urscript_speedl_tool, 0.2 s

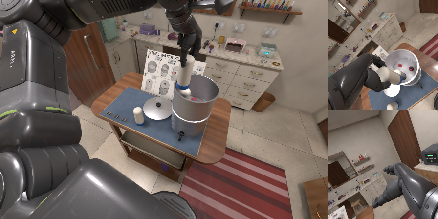R 494 100 -27, -14 30 94, 92 -32 24, 96, tips 15 -12 123, 21 106 124, 4 106 125, -13 107 122, -28 104 102. L 85 211 413, -1 100 -1, -57 -2 -82, 42, tips 15 -18 124, 25 -74 126, 7 -75 125, -10 -43 56, -22 -42 51. Base. Head 30 48. Camera 1472, 1 75 66, 100 -2 0

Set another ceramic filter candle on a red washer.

speedl(in_tool([-0.001, 0.002, 0.000, 0.00, 0.00, 0.00]), a=5) # right
rq_move(0) # right
set_thumb([0.000, 0.000, 0.000]) # right
set_index([0.000, 0.000, 0.000]) # right
set_middle([0.000, 0.000, 0.000]) # right
set_ring([0.000, 0.000, 0.000]) # right
set_little([0.000, 0.000, 0.000]) # right
speedl(in_tool([0.185, -0.124, 0.049, 0.04, 0.01, 0.00]), a=5) # left
rq_move(184) # left
set_thumb([0.000, 0.000, 0.000]) # left
set_index([0.000, 0.000, 0.000]) # left
set_middle([0.000, 0.000, 0.000]) # left
set_ring([0.000, 0.000, 0.000]) # left
set_little([0.000, 0.000, 0.000]) # left
set_base([0.000, 0.000, 0.00])
set_head([0.00, 0.00])
